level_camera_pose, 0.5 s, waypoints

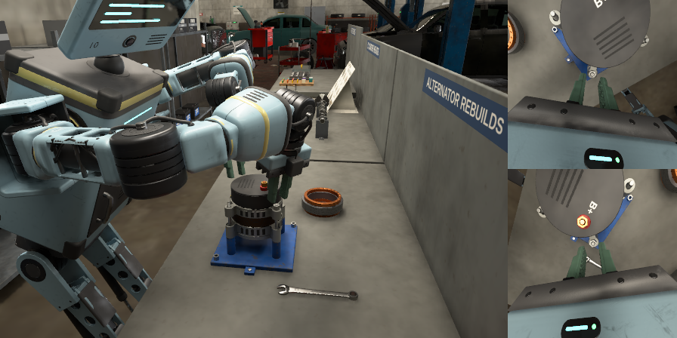R 47 372 748, -12 98 17, 82 0 58, 24. L -55 374 892, 13 98 -17, -81 1 -58, 24. Base. Camera 1397, -1 38 92, 100 2 0
R512593437488598517582500558024 L486593473513598483419501442024 B500500500

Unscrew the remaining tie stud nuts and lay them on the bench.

R512595437492598519592500539019 L487596473509598481408501460019
